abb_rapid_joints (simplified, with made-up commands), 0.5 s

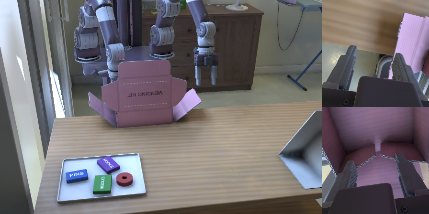R joints -17 39 -8 110 0 39 -73, 444 -70 840, -2 -1 -100, 100 0 -2, 62. L joints 21 20 0 118 10 29 -30, 435 315 904, 23 0 -97, 0 -100 0, 58. Torso joints 593. Base. Camera 1795 -135 1514, -87 16 -46, 18 98 1
T_ROB_R: MoveAbsJ [-17.0,39.3,-7.6,110.3,0.1,39.2,-73.1], v10, fine, tool0;
T_ROB_R: g_MoveTo 62.3;
T_ROB_L: MoveAbsJ [21.4,20.2,0.4,118.2,10.3,29.0,-29.6], v10, fine, tool0;
T_ROB_L: g_MoveTo 58.0;
Set_torso [592.5];
Set_base [0.0,0.0,0.0];

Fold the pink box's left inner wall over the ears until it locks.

T_ROB_R: MoveAbsJ [-16.8,40.7,-7.3,109.4,0.7,39.0,-73.8], v20, fine, tool0;
T_ROB_R: g_MoveTo 62.1;
T_ROB_L: MoveAbsJ [21.1,20.8,0.3,117.5,10.2,29.3,-29.3], v10, fine, tool0;
